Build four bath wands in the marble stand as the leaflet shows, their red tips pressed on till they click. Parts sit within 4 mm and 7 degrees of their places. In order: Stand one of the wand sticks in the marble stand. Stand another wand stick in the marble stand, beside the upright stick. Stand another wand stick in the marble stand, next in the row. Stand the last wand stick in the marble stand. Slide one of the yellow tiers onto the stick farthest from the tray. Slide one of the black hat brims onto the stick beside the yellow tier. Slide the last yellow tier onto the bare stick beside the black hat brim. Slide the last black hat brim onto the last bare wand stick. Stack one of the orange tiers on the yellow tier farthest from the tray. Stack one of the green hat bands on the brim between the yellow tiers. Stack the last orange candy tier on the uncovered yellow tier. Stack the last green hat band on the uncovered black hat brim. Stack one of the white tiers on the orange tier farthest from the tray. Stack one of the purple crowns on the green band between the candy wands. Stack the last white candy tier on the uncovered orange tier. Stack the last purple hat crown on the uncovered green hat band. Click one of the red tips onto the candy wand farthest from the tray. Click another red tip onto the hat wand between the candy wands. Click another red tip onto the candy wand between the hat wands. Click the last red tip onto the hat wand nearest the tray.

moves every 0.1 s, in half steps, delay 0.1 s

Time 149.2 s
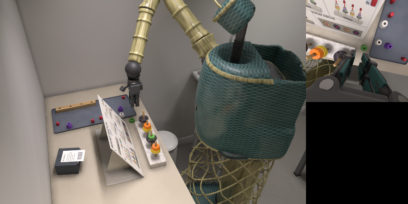C538 R475754568500600500472500596019e508608642

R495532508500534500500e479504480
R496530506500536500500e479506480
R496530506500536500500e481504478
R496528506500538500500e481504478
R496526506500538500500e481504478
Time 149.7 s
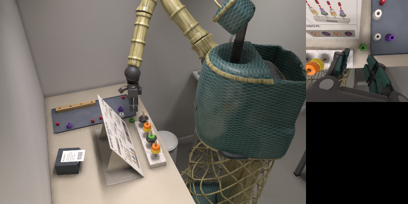C538 R474763571500600500506500600050e503609636

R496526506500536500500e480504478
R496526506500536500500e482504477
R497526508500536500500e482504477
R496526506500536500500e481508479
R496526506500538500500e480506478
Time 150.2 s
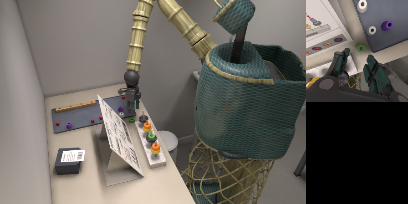C538 R473770573500600500540500592050e497611630

R497526508501538502500e482506477
R496526506501536502500
R497530508500536500500
R495530508500536500500
R494528507500530500500
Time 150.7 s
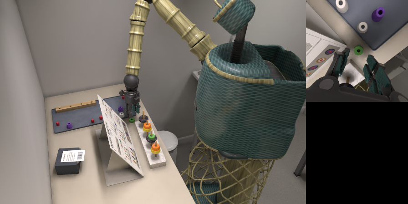C538 R471778575500600500570500571050e492613624

R498524505500524500500e483514489
R500514504
R501502502500504500500
hold
R499498498
